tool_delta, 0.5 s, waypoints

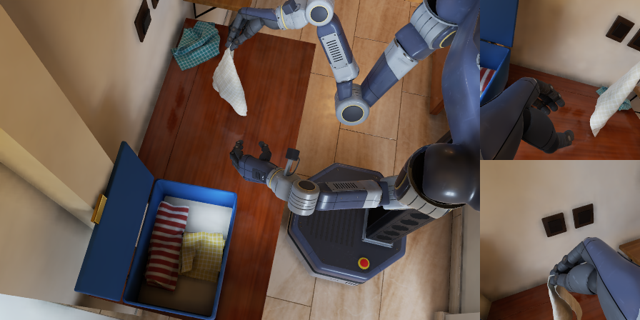R -2 903 685, -60 63 -49, -69 -10 71, 0, tips 17 43 126, 23 52 126, 8 48 127, -12 47 122, -28 49 110. L 52 1069 474, -3 53 85, 100 0 4, 42, tips 15 -18 124, 21 -75 125, 4 -76 125, -13 -76 122, -28 -77 109. Base. Camera 1233, 2 93 37, 100 -2 0

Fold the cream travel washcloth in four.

R500500500500500500500t502536483i496478490m497489494r500501500l500500500 L500500500t500500500i500500500m500500500r500500500l500500500 B500500500
